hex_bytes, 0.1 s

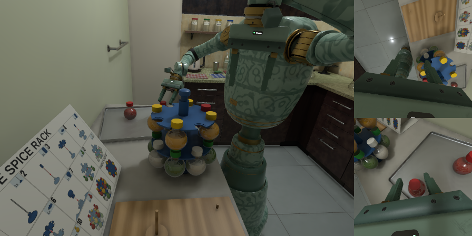R -44 374 1007, -36 66 -66, -88 0 48, 56. L 168 119 461, -1 100 0, -93 -1 37, 60. Base. Camera 510, 2 42 91, 100 -4 0

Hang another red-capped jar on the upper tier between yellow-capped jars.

7B57FB8508008008007E180080080080080080073E800800800
